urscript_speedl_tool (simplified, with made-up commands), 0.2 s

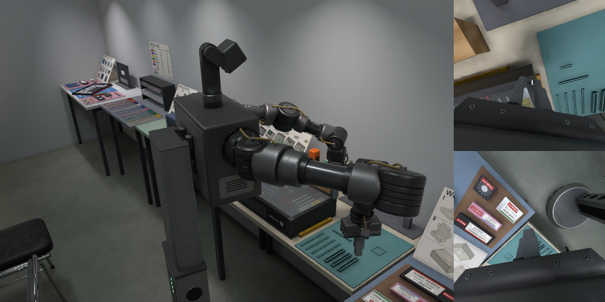R 363 823 962, 0 100 0, -100 0 -4, 0. L 426 937 1486, 0 100 0, 7 0 -100, 20. Base. Camera 1054, -3 42 91, 100 7 0

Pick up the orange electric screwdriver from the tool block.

right: speedl(in_tool([0.000, 0.000, 0.000, 0.00, 0.00, 0.00]), a=5)
right: rq_move(255)
left: speedl(in_tool([0.001, -0.001, -0.057, 0.00, 0.00, 0.00]), a=5)
left: rq_move(210)
set_base([0.000, 0.000, 0.00])
